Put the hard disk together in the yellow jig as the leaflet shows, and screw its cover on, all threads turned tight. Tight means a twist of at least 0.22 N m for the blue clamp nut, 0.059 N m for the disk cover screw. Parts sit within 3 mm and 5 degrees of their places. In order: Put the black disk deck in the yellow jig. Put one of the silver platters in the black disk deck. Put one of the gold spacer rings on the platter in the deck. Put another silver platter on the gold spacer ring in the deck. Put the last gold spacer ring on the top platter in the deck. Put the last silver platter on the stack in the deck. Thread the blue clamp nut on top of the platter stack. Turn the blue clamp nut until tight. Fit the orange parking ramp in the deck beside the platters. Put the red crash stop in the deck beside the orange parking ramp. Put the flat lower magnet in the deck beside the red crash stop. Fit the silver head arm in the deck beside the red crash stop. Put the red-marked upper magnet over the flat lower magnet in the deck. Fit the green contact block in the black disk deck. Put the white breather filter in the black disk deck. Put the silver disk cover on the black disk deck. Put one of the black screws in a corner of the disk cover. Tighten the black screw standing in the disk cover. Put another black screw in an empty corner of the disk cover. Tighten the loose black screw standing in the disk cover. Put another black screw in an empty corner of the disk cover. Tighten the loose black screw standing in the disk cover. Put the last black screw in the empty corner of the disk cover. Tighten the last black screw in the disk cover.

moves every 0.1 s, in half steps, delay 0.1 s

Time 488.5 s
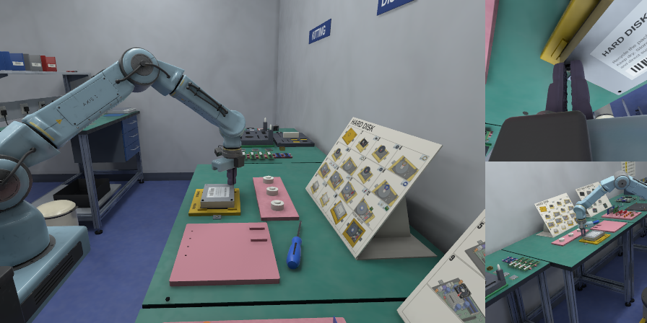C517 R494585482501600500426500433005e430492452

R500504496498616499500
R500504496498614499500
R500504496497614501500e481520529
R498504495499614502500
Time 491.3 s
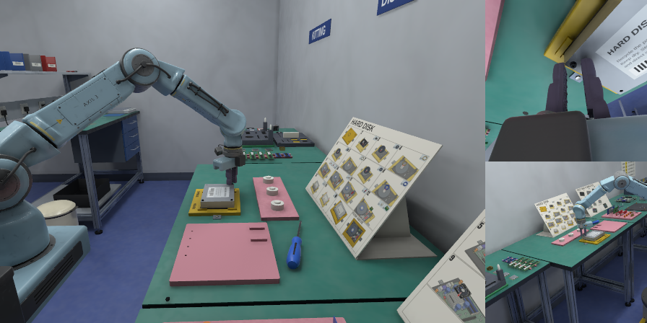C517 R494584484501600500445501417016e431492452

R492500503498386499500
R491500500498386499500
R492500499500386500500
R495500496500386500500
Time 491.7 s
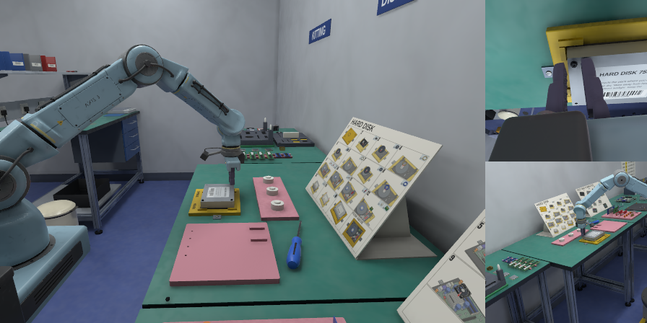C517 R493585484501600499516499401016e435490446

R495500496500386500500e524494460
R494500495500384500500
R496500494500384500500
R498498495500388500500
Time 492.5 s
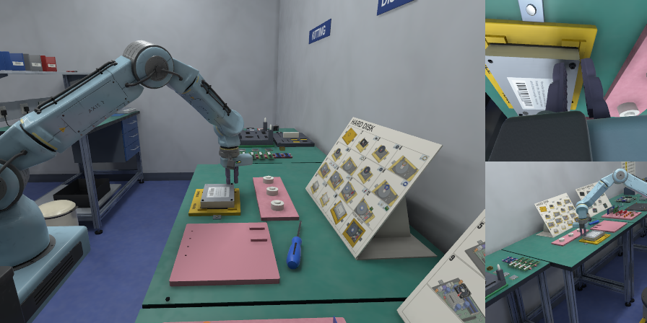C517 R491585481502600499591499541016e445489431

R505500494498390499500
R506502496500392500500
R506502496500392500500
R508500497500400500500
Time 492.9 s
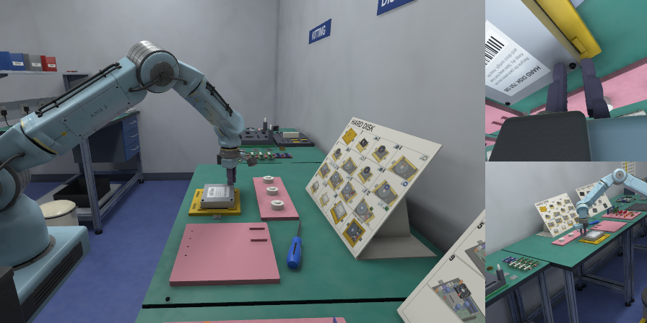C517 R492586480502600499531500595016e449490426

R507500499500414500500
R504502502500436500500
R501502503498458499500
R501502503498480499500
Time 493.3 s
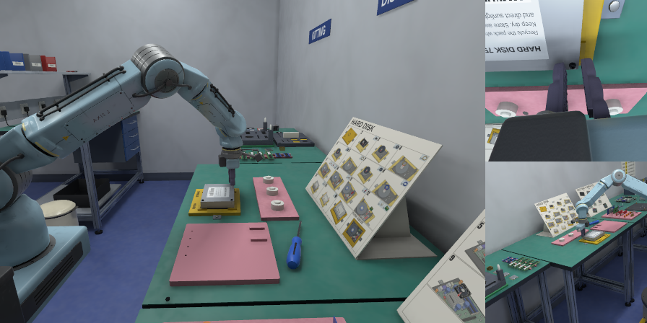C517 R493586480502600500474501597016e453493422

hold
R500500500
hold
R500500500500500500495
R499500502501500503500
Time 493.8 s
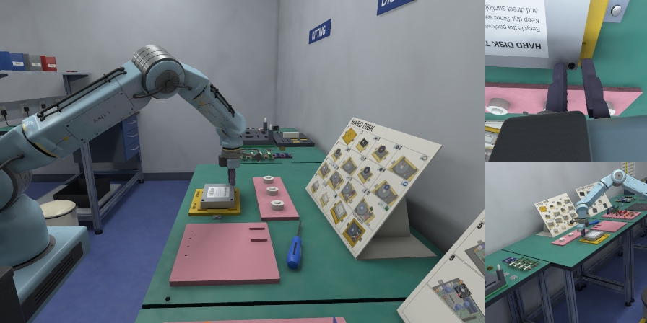C517 R494586480502600499469501595016e453493422

R497500503501500503484
R497500503499500502500
hold
hold
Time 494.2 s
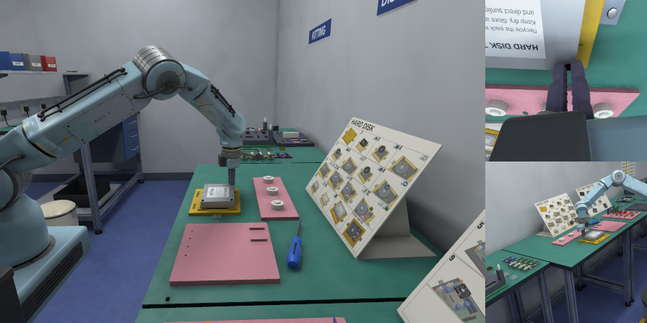C517 R493586481501600499468501595005e453494422

R501500498500502500500
R501502498500524500500
R501502498500552500500e498498505
R498502499500578500500
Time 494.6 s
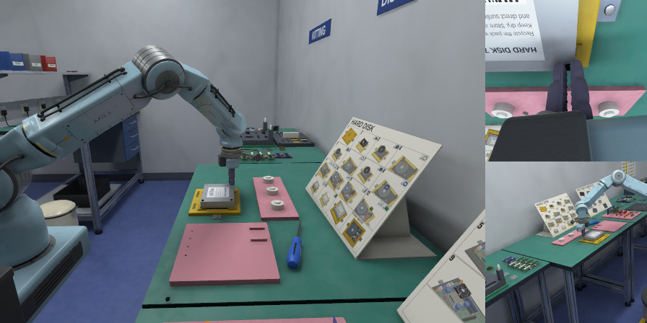C517 R493586481501600500480501598005e453494423

R498502499500598500500
R498502499497608501500
R498504499497610501500
R498504499498610499500
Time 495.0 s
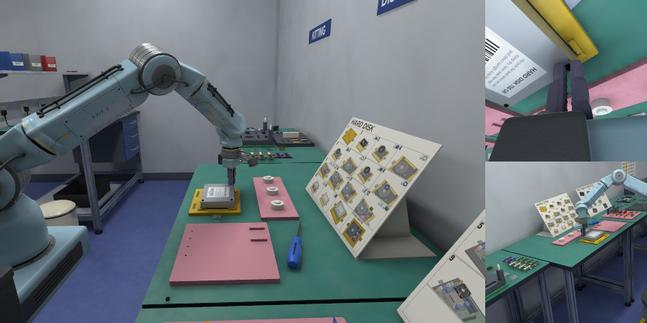C517 R493586481500600499552501586005e450492426

R499504502498612499500
R499504502498614499500
R500504500498614499500
R500504500497614501500
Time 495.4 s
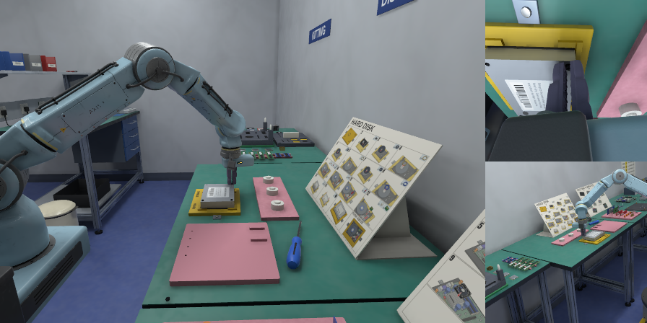C517 R492586482501600500598499518005e445490432

R500504500497614501500e481500527
R500504500497616501500
R500504500497616501500
R500504500497614501500
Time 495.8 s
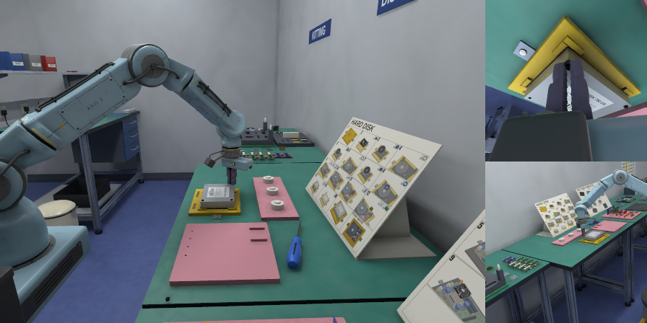C517 R493585482500600500577499436005e441489438

R501504498497612501500
R501504498497614501500
R501504498497614501500
R501504498497614501500
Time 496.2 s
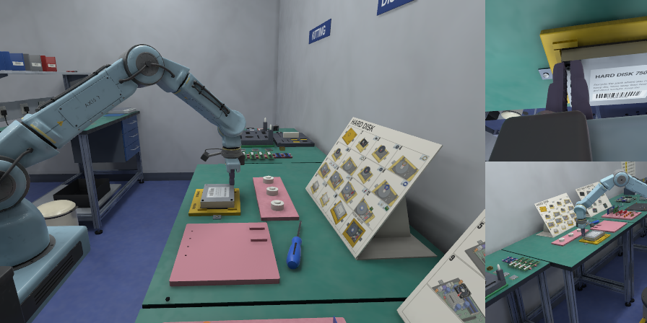C517 R493585482500600499503499400005e436490445

R502504496499614502500
R502504496500614500500
R500504496498614499500
R500504496497616501500
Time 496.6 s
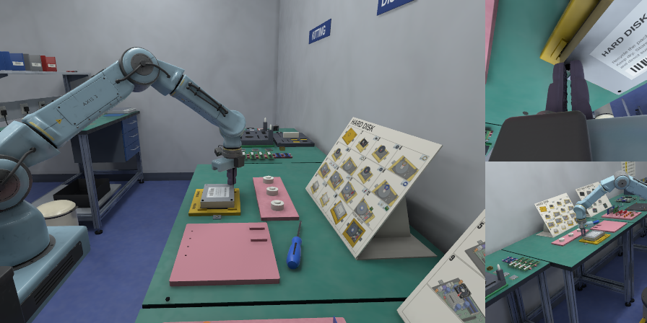C517 R494585482501600500426500433005e430492452

R500504496497616501500
R500504496497614501500e481520529
R500504496498612499500
R498504495498614499500
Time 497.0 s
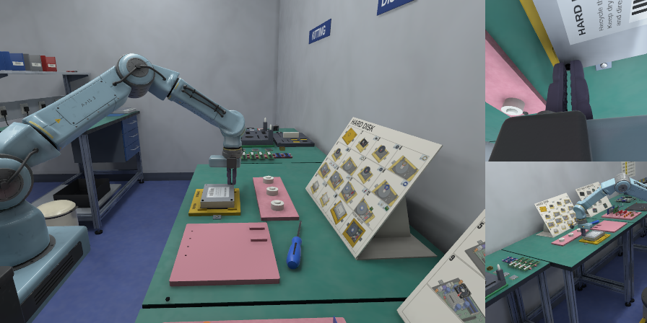C517 R494585482500600499400500502005e425495458

R497504497498616499500
R497504497498606499500
R499504497498592499500
R499504497498570499500
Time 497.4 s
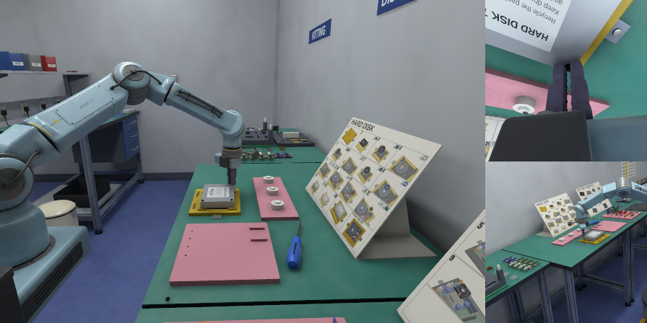C517 R493585482501600499441501581005e420501465

R499504497500546500500
R499504497500524500500
hold
hold
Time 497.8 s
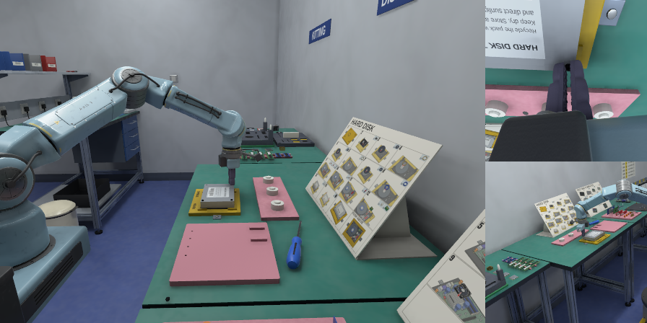C517 R493585482501600500468500595005e418504468

R502502496498500499510
R502500495499496497500
R505498494501474498500
R503498497500448500500
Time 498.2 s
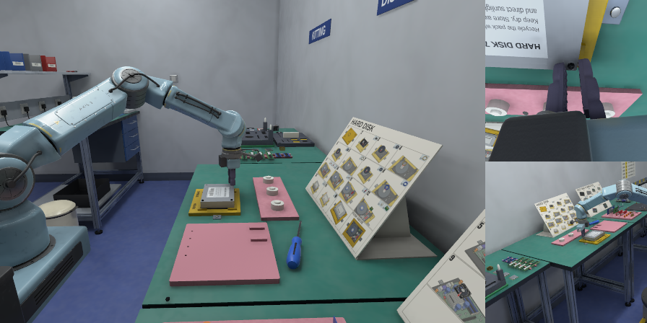C517 R493584481502600500466501594016e418504468

R504498500500424500500
R503498503500408500500
R505498504500400500500
R504500506500400500500
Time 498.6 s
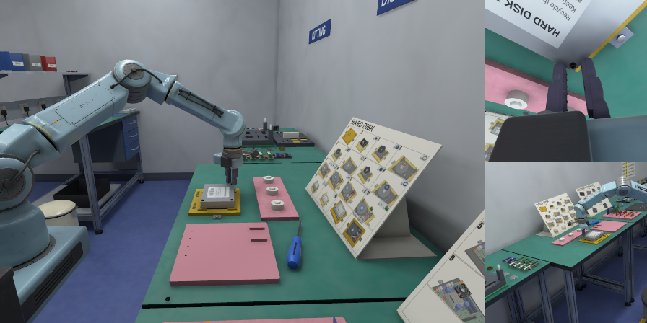C517 R494584481502600500419502558016e421499464

R501500507500400500500
R501500507500402500500
R501500507500400500500
R499500506500402500500
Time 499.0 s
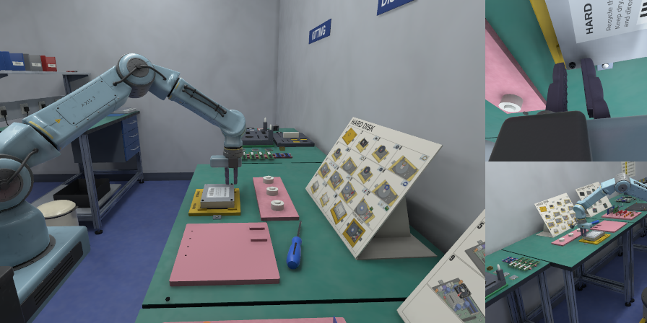C517 R495584482502600500400502497016e426495458

R498500505500412500500
R497500503500428500500
R497502503500448500500
R496502500498468499500
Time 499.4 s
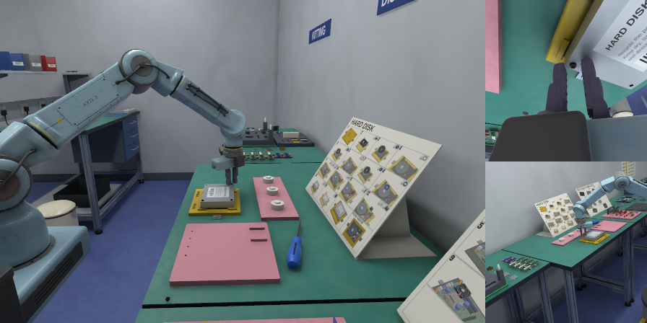C517 R494585483501600500426501432016e430493453

R498504499498484499500
R500502500500496500500
hold
R500500500
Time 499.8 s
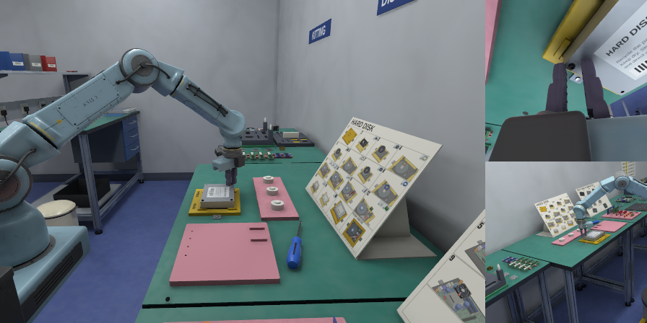C517 R494585483502600500434501425016e430492452

R499500497500500500495
hold
R497500497499500502486
R497500497
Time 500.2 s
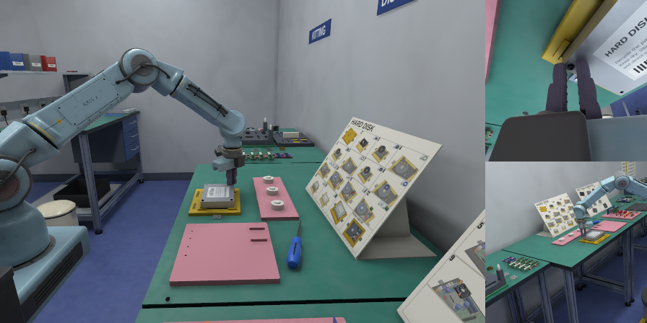C517 R494585483501600500434501425009e430492452

hold
hold
hold
hold
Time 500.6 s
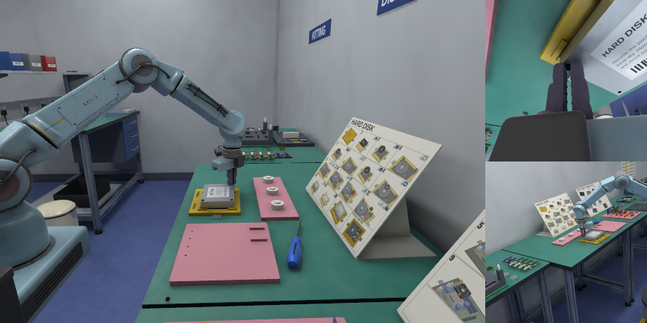C517 R494585483501600499434500425005e430492452

R501498498500502500500
R501500498500514500500
R501500498500528500500
R501500498500542500500
R499500497500552500500
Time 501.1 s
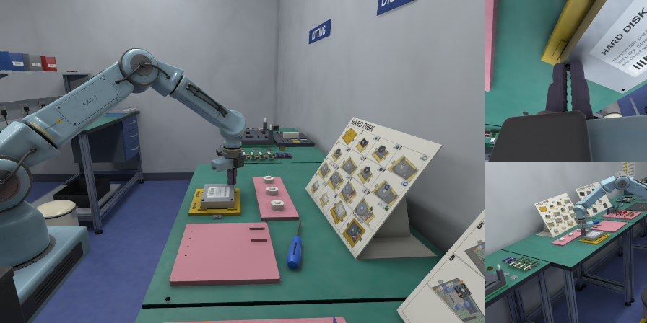C517 R494585482501600500426500432005e430492453

R499500497500556500500
R499500497500556500500e492504512
R499502497500556500500
R499502497500556500500
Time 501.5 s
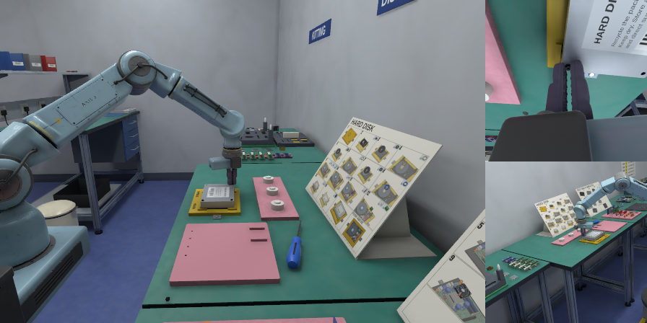C517 R494585482501600500406501467005e427494456

R499502497497548501500
R499502497497540501500
R499502497500530500500
R499502497500518500500
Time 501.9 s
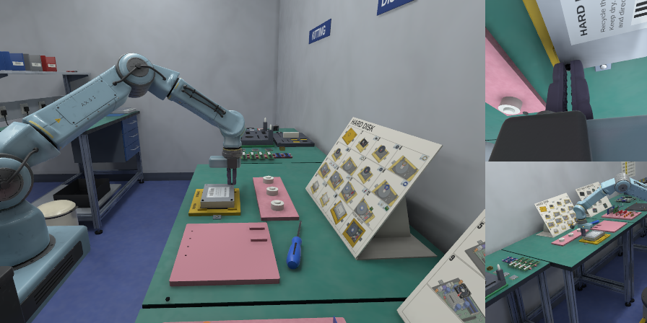C517 R494585482501600499400501502005e425495459

R501502498500510500500
hold
hold
R503502499500500500510
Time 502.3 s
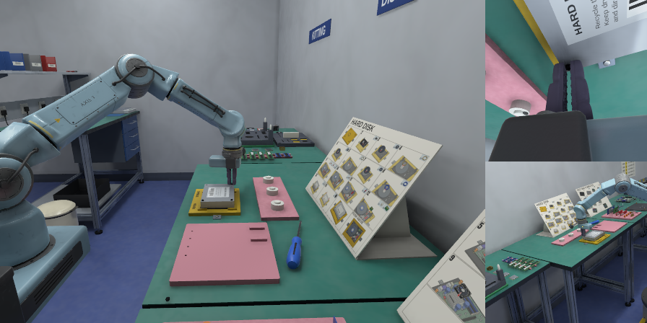C517 R494585482501600500401501511005e425496459

R505500498500500500508
R504500500
hold
hold
